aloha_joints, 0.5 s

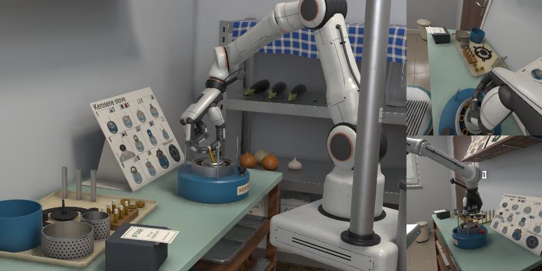R joints 7 17 102 7 81 -107, 531 38 137, -28 -10 -96, 36 91 -20, 0, tips 24 53 154, 26 78 156, 9 63 90, -14 60 80, -31 59 72. Torso joints 457. Base. Camera -789 1433 607, 68 -70 -21, -72 -70 2
[0.130, 0.291, 1.787, 0.121, 1.408, -1.867, 0.00, 0.024, 0.053, 0.154, 0.026, 0.078, 0.156, 0.009, 0.063, 0.090, -0.014, 0.060, 0.080, -0.031, 0.059, 0.072, 0.457, 0.000, 0.000, 0.000]

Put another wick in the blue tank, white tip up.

[0.132, 0.306, 1.796, 0.138, 1.382, -1.874, 0.00, 0.026, 0.059, 0.151, 0.027, 0.073, 0.153, 0.010, 0.063, 0.090, -0.015, 0.061, 0.080, -0.030, 0.059, 0.072, 0.457, 0.000, 0.000, 0.000]
